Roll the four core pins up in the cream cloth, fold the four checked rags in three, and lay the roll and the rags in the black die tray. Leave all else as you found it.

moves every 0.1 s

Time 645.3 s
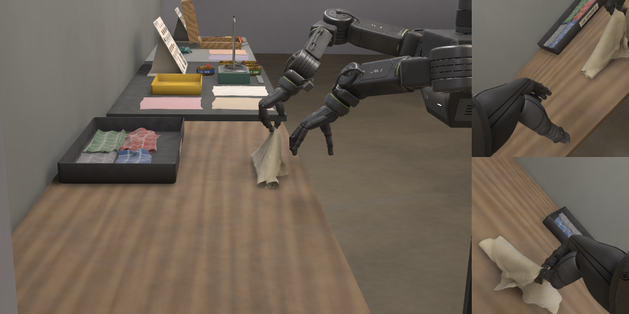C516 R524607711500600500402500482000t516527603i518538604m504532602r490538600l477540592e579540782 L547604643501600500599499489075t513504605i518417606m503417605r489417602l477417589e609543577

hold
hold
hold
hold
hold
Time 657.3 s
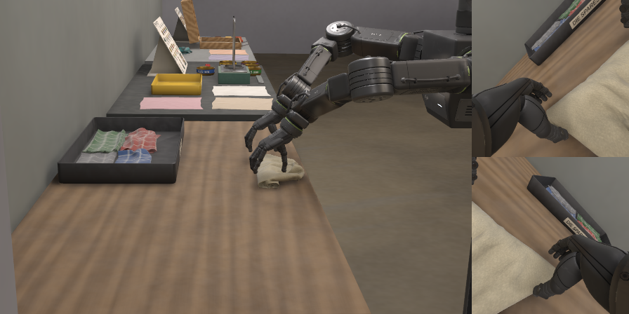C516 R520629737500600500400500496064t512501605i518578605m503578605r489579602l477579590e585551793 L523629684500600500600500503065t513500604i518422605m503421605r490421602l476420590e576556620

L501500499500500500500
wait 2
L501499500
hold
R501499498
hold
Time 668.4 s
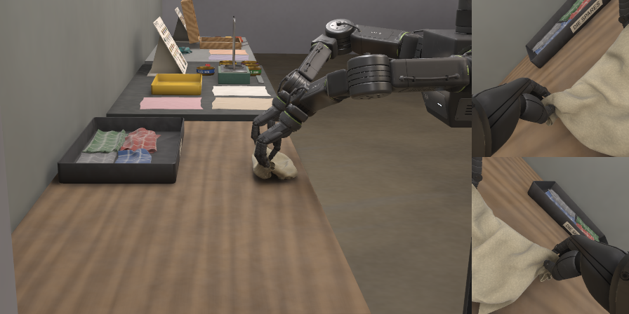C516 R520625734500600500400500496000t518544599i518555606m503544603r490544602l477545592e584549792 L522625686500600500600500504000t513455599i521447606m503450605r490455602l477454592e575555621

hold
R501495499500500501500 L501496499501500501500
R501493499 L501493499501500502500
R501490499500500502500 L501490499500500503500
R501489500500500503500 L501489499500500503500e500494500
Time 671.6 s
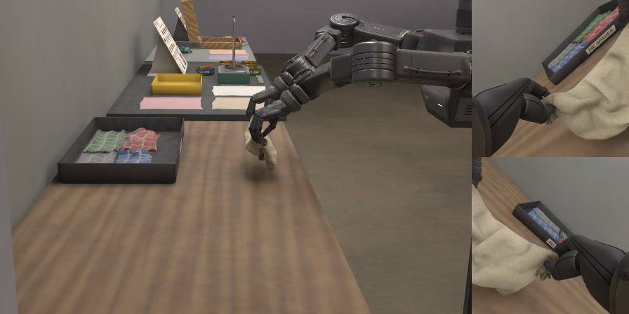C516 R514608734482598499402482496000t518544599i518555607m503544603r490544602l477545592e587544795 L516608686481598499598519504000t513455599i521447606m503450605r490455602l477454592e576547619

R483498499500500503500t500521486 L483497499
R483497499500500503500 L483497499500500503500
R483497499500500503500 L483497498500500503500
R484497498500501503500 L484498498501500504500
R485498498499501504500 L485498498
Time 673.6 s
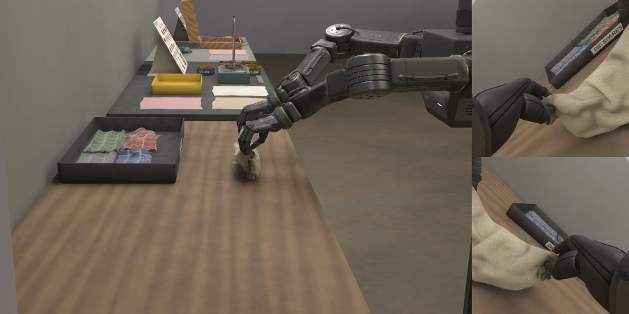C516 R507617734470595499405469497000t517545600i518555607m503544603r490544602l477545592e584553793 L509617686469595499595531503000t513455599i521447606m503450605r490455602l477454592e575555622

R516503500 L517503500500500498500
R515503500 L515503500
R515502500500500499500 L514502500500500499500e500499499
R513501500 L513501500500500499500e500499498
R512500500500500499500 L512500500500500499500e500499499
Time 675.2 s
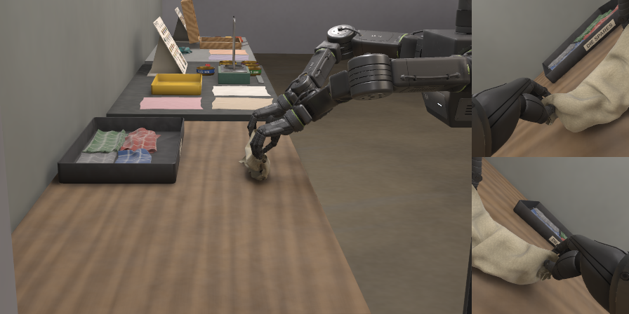C516 R516620734473596499404473497000t517545600i518555607m503544603r490544602l477545592e586554796 L517620686473596499596527504000t513455599i521447606m503450605r490455602l477454592e575555620

R511505501500500497500 L512505500500500497500
R512506500500500496500 L513507500500500496500
R513508500500500495500 L513508500500500495500
R513509500500500495500 L512508500501500495500
R511509500500500494500 L511508500501500494500
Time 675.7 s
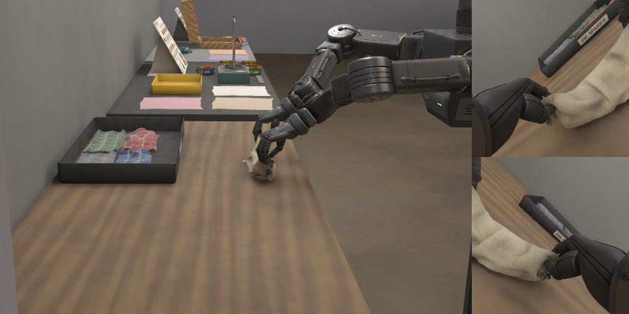C516 R520624735479598499402479497000t517545600i518555607m503544603r490544602l477545592e587553796 L522624686479598500598521504000t513455599i521447606m503450605r490455602l477454592e576556620

R509508500500500494500 L509508500501501494500
R506507500500500493500 L506507499500501493500
R503506500500500494500 L504506499500500493500
R502505500500500494500 L502505498500500494500
R501505500500500494500 L501505498501500495500
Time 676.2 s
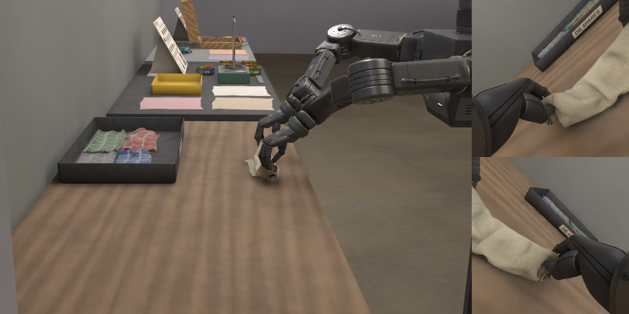C516 R522627735488599499401488497000t517545600i518555607m503544603r490544602l477545592e586553795 L524627686488599500599512503000t513455599i521447606m503450605r490455602l477454592e576557620

R500504500500500495500 L501504498501500495500
R500503500500500496500 L500503498500500496500
R501502500 L501502499500500497500
hold
hold
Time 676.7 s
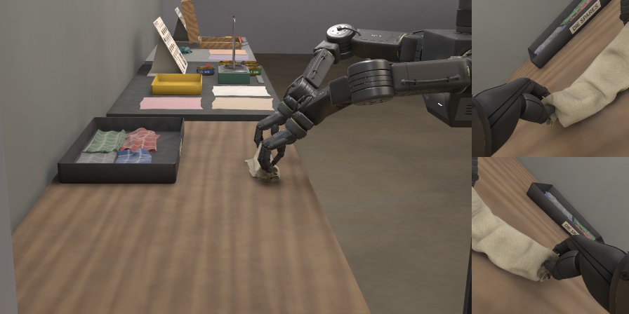C516 R522629735493600499400493497000t517545600i518555607m503544603r490544602l477545592e586553795 L524629686493600500600507503000t513455599i521447606m503450605r490455602l477454592e576558620

hold
R501496499501500501500 L500496499500500501500
R500494499 L500493499500500502500
R500491498501500503500 L500491500500500504500e499493502
R500489498500500503500 L500489500500500504500e499492502
R500488498500500504500 L500488500500500505500e499494501
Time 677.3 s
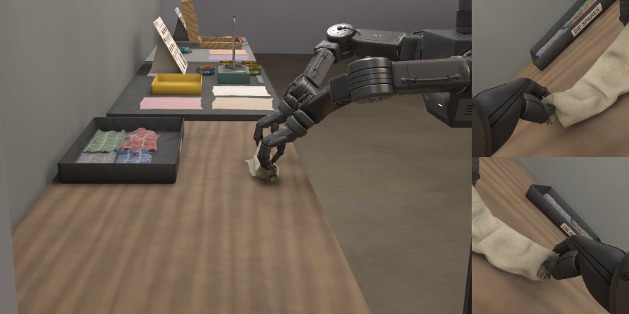C516 R522627735490600500401490497000t517545600i518555607m503544603r490544602l477545592e586553795 L524627686490600500599510503000t513455599i521447606m503450605r490455602l477454592e575556620

R500486499500500504500 L499486500499500505500
R500485499500500505500 L499485499500500505500
R499483499500500504500e502492502 L499483499500500504500
R499483499500500504500e500491499 L500482499500500504500
R500482499500500504500e501490500 L500481499
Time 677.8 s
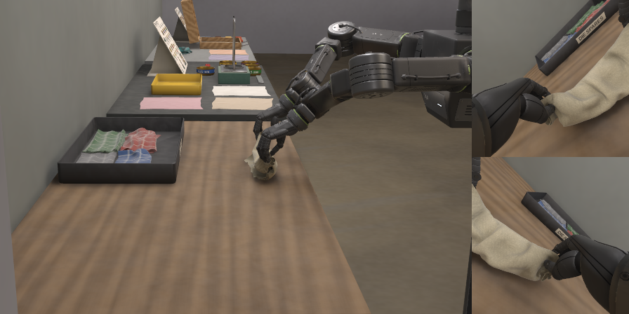C516 R521621735485599500401485497000t517545600i518555607m503544603r490544602l477545592e587550796 L522621686484599500599516503000t513455599i521447606m503450605r490455602l477454592e576554619

R499480499500500504500e502494502 L499480499500500504500
R499480499500500504500e503494503 L499480500500500504500
R499479499500500504500 L499479500500500504500
R500479499500500504500 L500479499500500504500
R500479499500500504500m501494497 L500479499500500504500
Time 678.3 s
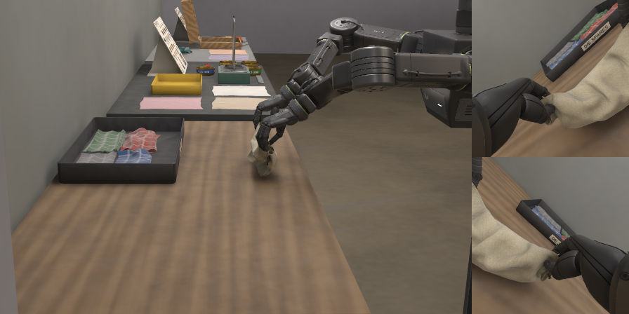C516 R520613734480598500402480496000t517545600i518555607m503544603r490544602l477545592e588547797 L521613686479598499598521503000t513455599i521447606m503450605r490455602l477454592e576550618

R500479499500500504500 L500479499500500504500
R500479499 L500479499
R500480499500500502500 L500480499500500502500
R500480499 L500480499500500502500e501489501
R500480499500500502500 L501480499e501489501
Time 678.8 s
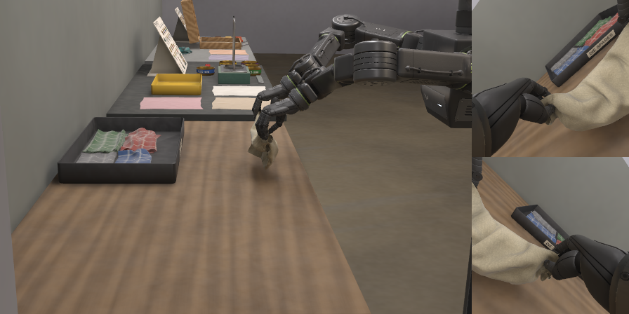C516 R519605734476597500403476496000t518545600i518555607m503544604r490544602l477545592e589545798 L521605686475597499597525503000t513455599i521447606m503450605r490455602l477454592e577546617

R501481500 L501481499e502486500
R501482500 L501482499500500501500e502485502
R501482499500500501500 L501483500500500502500e502483503
R501483499 L501483500e502484504
R501484499500500501500 L501484499e502487503
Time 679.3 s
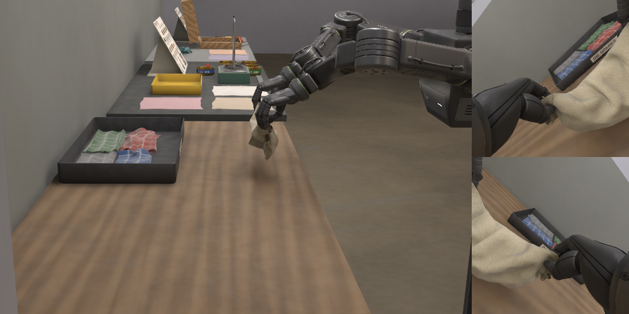C516 R518598734474597500403474496000t518545600i518555607m503544604r490544602l477545592e591542798 L520598686473596499596527503000t513455599i521447606m503450605r490455602l477454592e578540618

R501485499 L501485499e502491501
R501487499500500502500 L501487499501500501500e502493500
R501488499 L501488499
L502492499
hold
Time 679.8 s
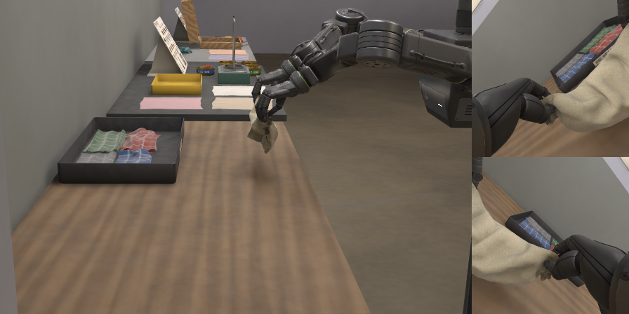C516 R518594734473596500404473496000t518545600i518555607m503544604r490544602l477545592e591540799 L520594686473596499596527503000t513455599i521447606m503450605r490455602l477454592e579536618

L502497499
hold
hold
hold
hold
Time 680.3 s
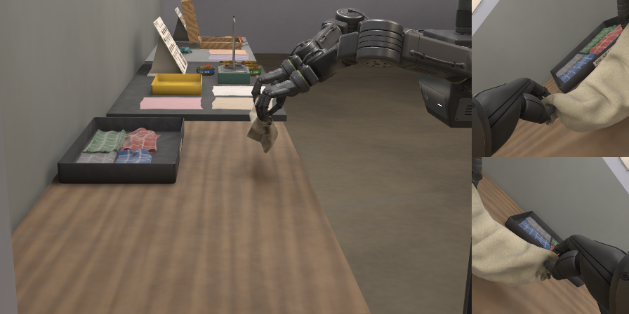C516 R518594734473596500404473496000t518545600i518555607m503544604r490544602l477545592e591540799 L520593686473596499596527503000t513455599i521447606m503450605r490455602l477454592e579536618

hold
hold
hold
hold
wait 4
B503497500
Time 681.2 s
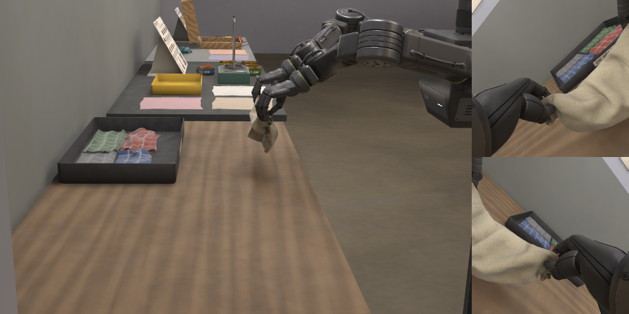C516 R518594734473596500404473496000t518545600i518555607m503544604r490544602l477545592e591540799 L520593686473596499596527503000t513455599i521447606m503450605r490455602l477454592e579536618

B510491500
B517485500
B524479500
B530473500
R500499502499500500500 B536467500
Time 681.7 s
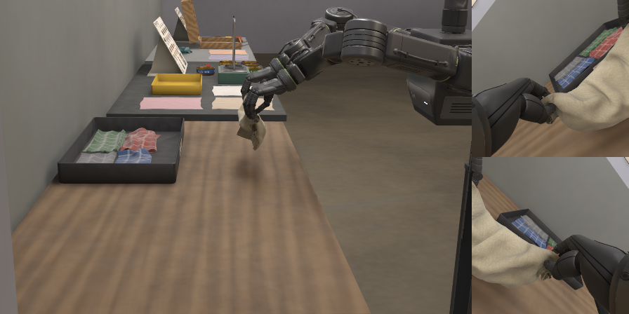C516 R508594742473596500404473496000t518545600i518555607m503544604r490544602l477545592e581540807 L510593694473596500596527503000t513455599i521447606m503450605r490455602l477454592e569536626

B541463500
B545460500
R502498501 B548457500
B550454500
B552453500
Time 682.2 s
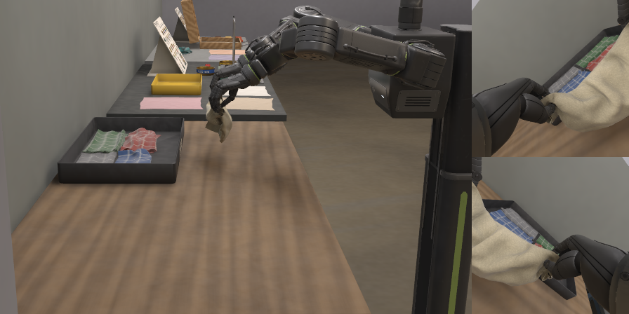C516 R483594764473596500404473496000t518545600i518555607m503544604r490544602l477545592e557540828 L485594715473596499596527503000t513455599i521447606m503450605r490455602l477454592e544536647

B553453499
B553453499
B551454500
B549456500
B545459500
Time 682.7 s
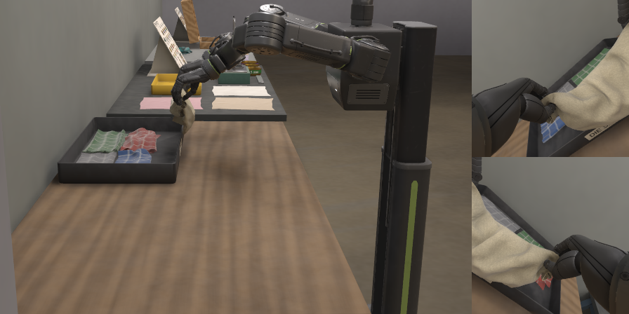C516 R457594786473596499404473496000t518545600i518555607m503544604r490544602l477545592e529540852 L459594737473596499596527503000t513455599i521447606m503450605r490455602l477454592e516536671

B541463500
B536468500
B531472500
B525478500
B518484500
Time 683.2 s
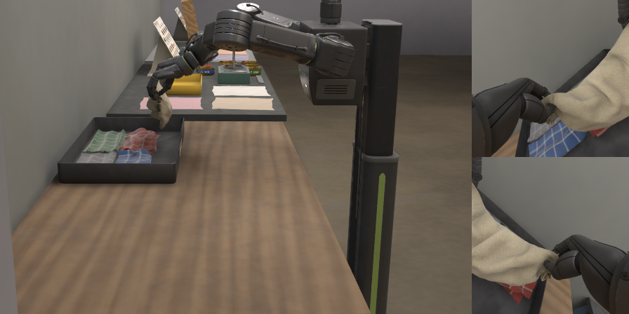C516 R437594803473596499404473496000t518545600i518555607m503544604r490544602l477545592e510540868 L439594755473596499596527503000t513455599i521447606m503450605r490455602l477454592e497536687

B511490500
hold
hold
hold
hold
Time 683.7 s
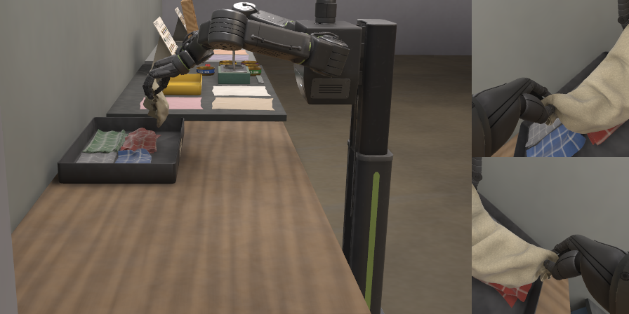C516 R434593806473596500404473496000t518545600i518555607m503544604r490544602l477545592e507540871 L436593757472596499596528503000t513455599i521447606m503450605r490455602l477454592e494536689

hold
hold
hold
hold
hold
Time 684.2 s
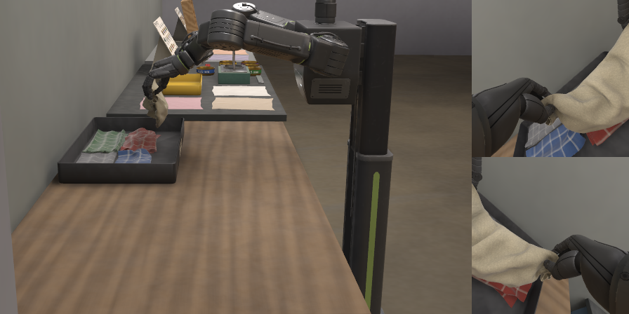C516 R433594806473596500404473496000t518545600i518555607m503544604r490544602l477545592e507540871 L435594758473596499596527503000t513455599i521447606m503450605r490455602l477454592e494536689

hold
hold
hold
R502499499
hold
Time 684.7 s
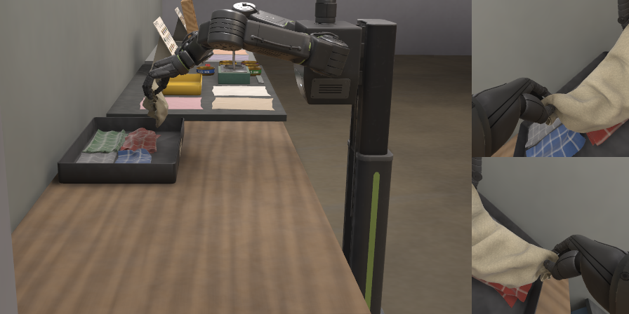C516 R433594806473596500404473496000t518545600i518555607m503544604r490544602l477545592e507540871 L435594758473596499596527503000t513455599i521447606m503450605r490455602l477454592e494536689

hold
hold
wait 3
R501501500 L502502499
R502504500 L502505499
R502508500 L502509499
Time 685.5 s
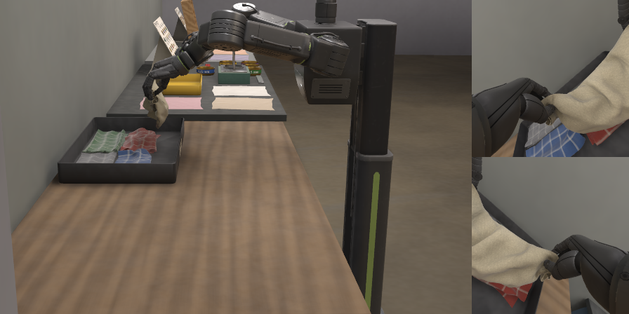C516 R433595806473596500404473496000t518545600i518555607m503544604r490544602l477545592e507540871 L435594758472596499596528503000t513455599i521447606m503450605r490455602l477454592e494537689

R502510499 L502510499
R502511499 L503512499
R503512499 L503512499
R503513500 L503514499
R503515500 L503514500
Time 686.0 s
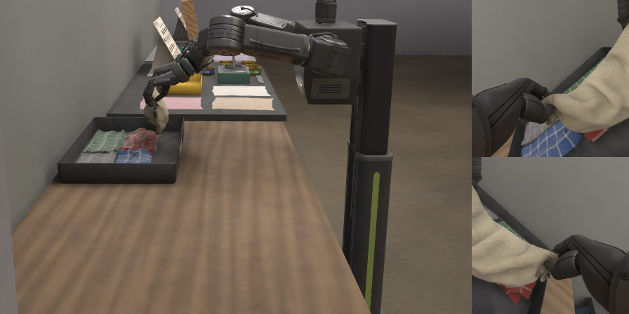C516 R434599806473596500404473496000t518545600i518555607m503544604r490544602l477545592e506543871 L435599758473596499596527503000t513455599i521447606m503450605r490455602l477454592e493540690

R503516500 L503516500
R503516499 L503516499e497508505
R503517499 L503518499
R504517499e496508497 L503517499
R505517500e497508498 L505517499500500500500
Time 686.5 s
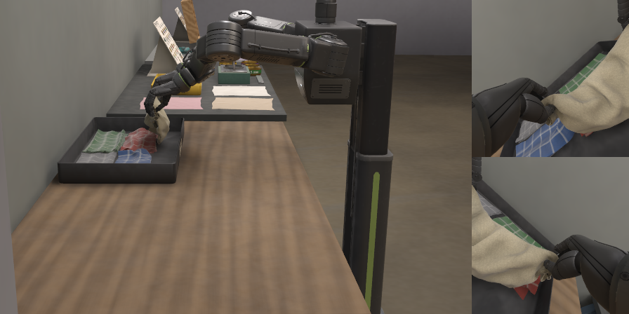C516 R434608806473596500404473496000t518545600i518555607m503544604r490544602l477545592e505547870 L436608758472596499596528503000t513455599i521447606m503450605r490455602l477454592e492544691

R506516500e498507499 L507516499
R510514500 L510514500
R514512499500500499500 L514512500500500499500
R516510500499500498500 L516510500500500498500
R517510500500500497500 L517510500500500497500
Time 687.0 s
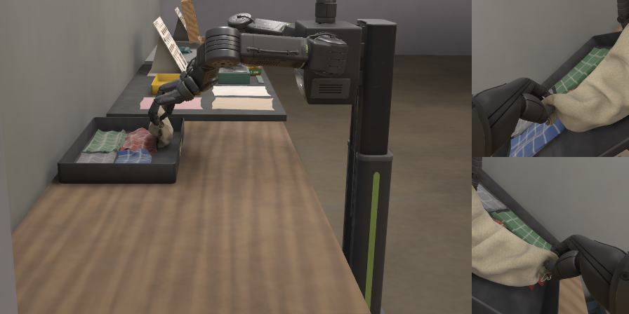C516 R438614806474597499404474496000t518545600i518555607m503544604r490544602l477545592e505550871 L440614758474596499596526503000t513455599i521447606m503450605r490455602l477454592e491548691

R516510500500500496500 L516509500501500496500
R516509500500500496500 L515509500501500495500
R514508500500500495500 L514509499501500495500
R512508500500500495500 L512508499500500495500
R510507500500500495500 L510507499500500496500
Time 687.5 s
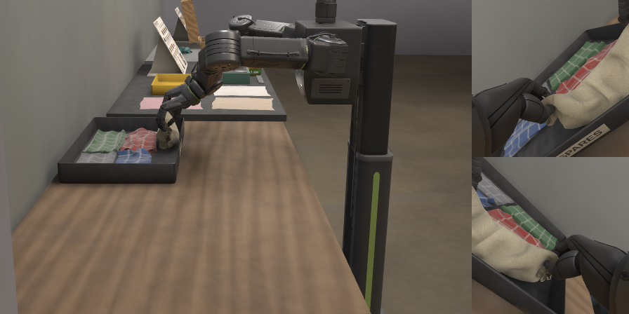C516 R444619807480598499402480496000t518545600i518555607m503544604r490544602l477545592e506552872 L446619758480598499598520503000t513455599i521447606m503450605r490455602l477454592e491550691

R508507500500500496500 L508506500500500496500
R506506499500500496500 L506505500500500496500
R504505499500500497500 L505504500500500496500
R503502499 L503503499
R502500499500500499500e499496498 Le499498502
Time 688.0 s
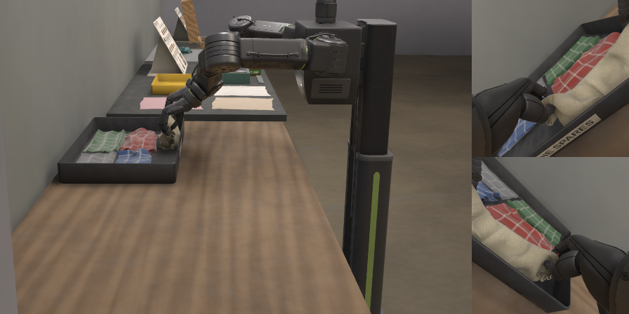C516 R446622807486599499401486496000t518545600i518555607m503544604r490544602l477545592e506553872 L448622758486599499599514503000t513455599i521447606m503450605r490455602l477454592e491551691

L502499499
hold
hold
hold
R502498500
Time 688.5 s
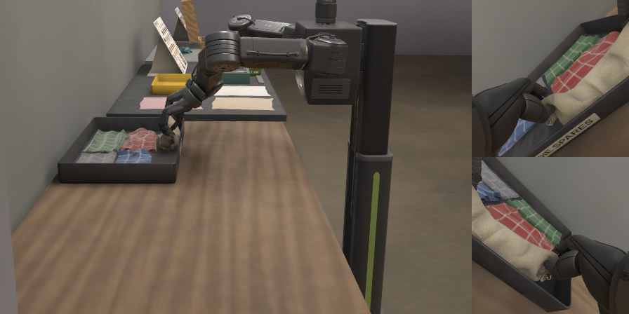C516 R446622807486599499401486496000t518545600i518555607m503544604r490544602l477545592e505552871 L448622758486599499599514503000t513455599i521447606m503450605r490455602l477454592e491550691

hold
hold
R502500500500500499500 L502500499501500499500
R502503500500500497500 L502503499501500498500
R502505500501500496500 L502505498501500496500
R501506500501500495500 L501506498501500495500
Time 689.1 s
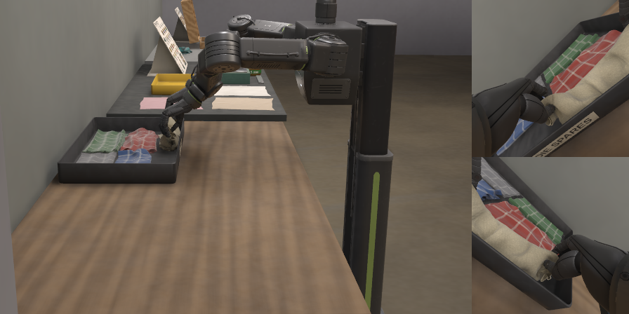C516 R447623807488599499401488496000t518545600i518555607m503544604r490544602l477545592e505552871 L448623758488599500599512504000t513455599i521447606m503450605r490455602l477454592e491551691

R501507501500500495500 L501507498501500494500
R500507501500500494500 L501507497501500494500
R500507501500500493500 L500507497501500494500
R499507501501500493500 L500506497501500493500
R499507501500500493500 L498506497500500493500
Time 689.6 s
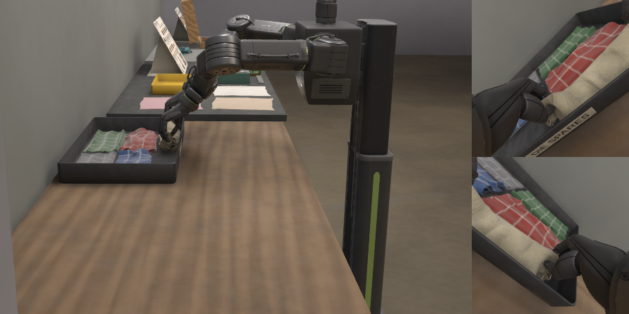C516 R446627807498600500400498496000t518545600i518555607m503544604r490544602l477545592e504552870 L448627757498600501600502504000t513455599i521447606m503450605r490455602l477454592e491552690

R499506502500500493500 L499506497500500493500
R499506502500500493500 L498506497500500493500
R498505502501500493500 L499505498501500493500
R498504501501500494500 L498505498501500494500
R498503501500500494500 L499504497501500494500
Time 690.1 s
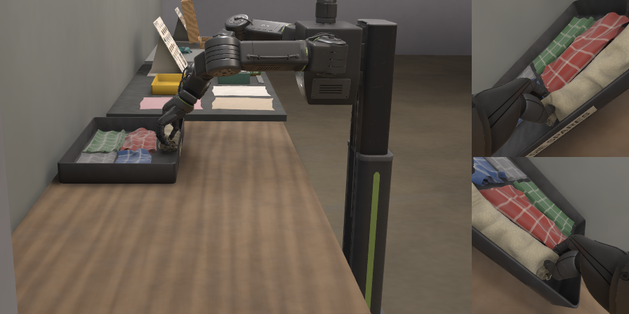C516 R446630808508600501400508496000t518545600i518555607m503544604r490544602l477545592e502551868 L447630757508600501600492504000t513455599i521447606m503450605r490455602l477454592e491554691

R499503501500500495500 L499504497500500495500
R499503501500500496500 L499503498500500496500
L500502499500500497500
hold
R501499499500500499500
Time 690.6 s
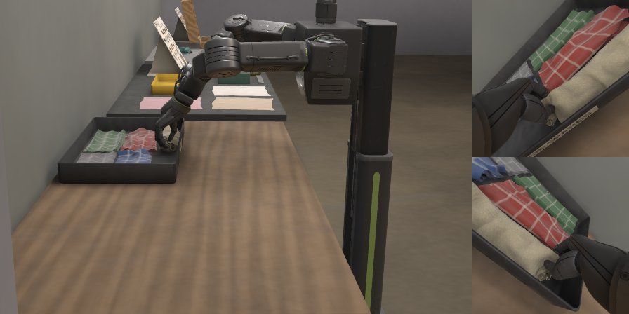C516 R445631809513599501401513496000t518545600i518555607m503544604r490544602l477545592e501551867 L447631756514599501599486504000t513455599i521447606m503450605r490455602l477454592e491554691

hold
hold
hold
R500500499t500519488i499475490m501495497 L500500499t504482488i496523490
R499501499t497506497i499482494m500499499r500503500l500503500 L499500499499500500500t502495497i496515495m501505498r500497500l500497500
R499501499t496486504i500495498m500508501r500508500l499508500 L498500499t500514504i498503498m501498500r500492500l499492500
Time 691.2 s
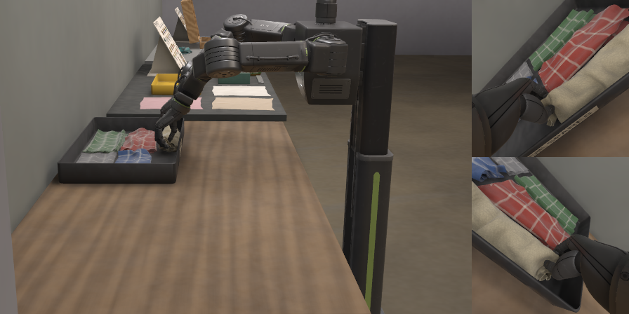C516 R445631809514599501401514496000t517544600i516556607m503544603r490544602l477546592e501551866 L447631756514599501599486504000t512455599i519447606m502450605r490455602l477453592e491554691

R498500499t495484505i502494499m500506502r500507500l499506500e497496495 L498500499t501517505i499502499m501499500r500494500l500494500e498497503
R498499499t494476505i501500499m500512502r500509500l500507500e497497496 L498499500t501524505i499496499m501493501r500491500l500492500
R498498499t496485502i500500499m500505501r500503500l500503500 L498498500t500514503i499498500m500498501r500498500l501497500
R499498500t499490500i500506500m500507500r500507500l500507500 Lt500510500i500493500m500494500r500493500l501493500
R500497500t500500499i500501500m500501500r500502500l500503500 L499497499t500501500i500498500m500499500r500498500l500498500
